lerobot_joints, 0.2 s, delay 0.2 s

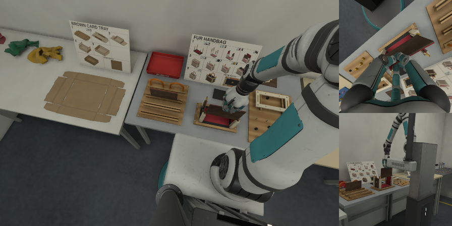R joints 3 13 138 4 37 -8, 378 -5 238, -13 5 -99, 99 4 -13, 5, tips 0 -4 145, 9 -3 150, 6 12 146, -6 12 146, -10 -4 147. Torso joints 874. Base. Camera -2 201 938, 38 9 -92, 24 -97 0
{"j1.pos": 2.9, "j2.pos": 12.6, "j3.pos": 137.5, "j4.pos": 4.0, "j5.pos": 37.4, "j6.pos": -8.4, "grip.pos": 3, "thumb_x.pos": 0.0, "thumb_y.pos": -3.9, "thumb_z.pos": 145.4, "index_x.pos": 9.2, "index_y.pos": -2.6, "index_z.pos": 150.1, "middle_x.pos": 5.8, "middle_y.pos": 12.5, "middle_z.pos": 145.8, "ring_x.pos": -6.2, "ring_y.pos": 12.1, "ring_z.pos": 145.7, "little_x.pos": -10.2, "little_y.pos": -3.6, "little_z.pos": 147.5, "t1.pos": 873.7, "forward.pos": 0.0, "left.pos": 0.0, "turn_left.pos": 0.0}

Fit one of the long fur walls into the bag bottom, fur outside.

{"j1.pos": 2.6, "j2.pos": 14.0, "j3.pos": 137.6, "j4.pos": 3.8, "j5.pos": 35.9, "j6.pos": -7.9, "grip.pos": 0, "thumb_x.pos": 0.0, "thumb_y.pos": 8.9, "thumb_z.pos": 136.9, "index_x.pos": -16.8, "index_y.pos": 5.5, "index_z.pos": 132.8, "middle_x.pos": -0.3, "middle_y.pos": -4.5, "middle_z.pos": 134.8, "ring_x.pos": 2.5, "ring_y.pos": -5.3, "ring_z.pos": 133.7, "little_x.pos": 11.2, "little_y.pos": 3.4, "little_z.pos": 132.7, "t1.pos": 873.7, "forward.pos": 0.0, "left.pos": -0.1, "turn_left.pos": 0.0}
